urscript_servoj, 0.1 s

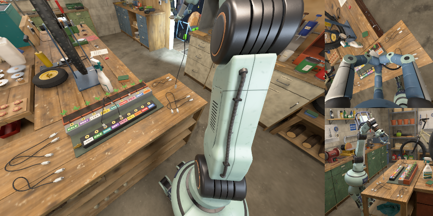R joints 41 16 48 -150 -84 -56, 517 -270 1379, 56 7 -83, -77 -31 -55, 1, tips 0 -6 129, 8 4 133, -9 4 132. Torso joints 266. Base. Camera 34 165 1509, 50 -37 -78, -60 -80 0
servoj([0.7163, 0.2869, 0.8449, -2.6191, -1.4658, -0.9720])
rq_move(254)
set_thumb([0.000, -0.006, 0.129])
set_index([0.008, 0.004, 0.133])
set_middle([-0.009, 0.004, 0.132])
set_torso([0.266])
set_base([0.000, 0.000, 0.0000])

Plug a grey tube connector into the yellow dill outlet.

servoj([0.7162, 0.2864, 0.8467, -2.6181, -1.4649, -0.9735])
rq_move(255)
set_thumb([0.000, 0.000, 0.125])
set_index([-0.008, -0.004, 0.119])
set_middle([0.005, -0.003, 0.120])
set_base([0.000, 0.000, 0.0001])
